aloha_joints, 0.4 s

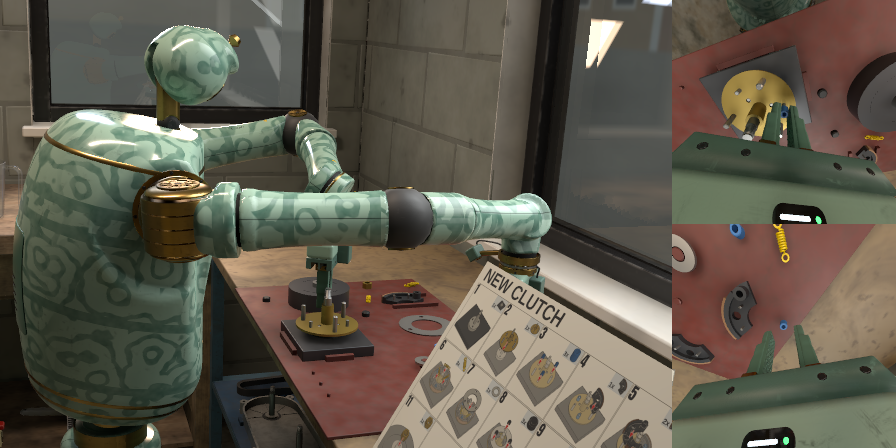R joints 105 18 -106 47 -107 98 -137, 661 -203 55, 0 0 -100, 70 71 0, 28. L joints 112 9 -101 111 125 -93 98, 378 -18 74, 0 0 -100, 49 87 0, 10. Torso joints 258. Base. Camera -57 -1375 571, 31 92 -24, 95 -30 5
[1.955, 0.165, -1.760, 1.937, 2.178, -1.625, 1.710, 0.09, 1.832, 0.313, -1.852, 0.824, -1.868, 1.712, -2.400, 0.26, 0.258, 0.000, 0.000, 0.000]

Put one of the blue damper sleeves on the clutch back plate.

[1.935, 0.161, -1.772, 1.934, 2.150, -1.614, 1.710, 0.00, 1.832, 0.313, -1.852, 0.824, -1.868, 1.712, -2.400, 0.26, 0.258, 0.000, 0.000, 0.000]
